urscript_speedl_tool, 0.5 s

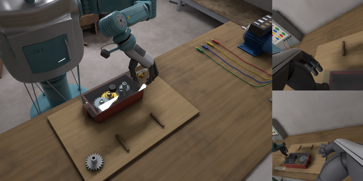R -417 361 489, 61 56 56, 55 21 -81, 96, tips 15 -12 123, 21 106 124, 4 106 125. L 35 563 568, 0 100 0, -97 0 24, 31, tips 18 -25 124, 24 -71 125, 6 -71 125. Camera 655, 2 74 67, 100 -3 0

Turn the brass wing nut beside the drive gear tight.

speedl(in_tool([0.000, 0.000, 0.000, 0.00, 0.00, 0.00]), a=5) # right
rq_move(0) # right
set_thumb([0.000, 0.000, 0.000]) # right
set_index([0.000, 0.000, 0.000]) # right
set_middle([0.000, 0.000, 0.000]) # right
speedl(in_tool([-0.014, 0.021, -0.001, 0.01, -0.01, -0.13]), a=5) # left
rq_move(154) # left
set_thumb([-0.005, 0.007, 0.000]) # left
set_index([0.000, 0.000, 0.000]) # left
set_middle([0.000, 0.000, 0.000]) # left
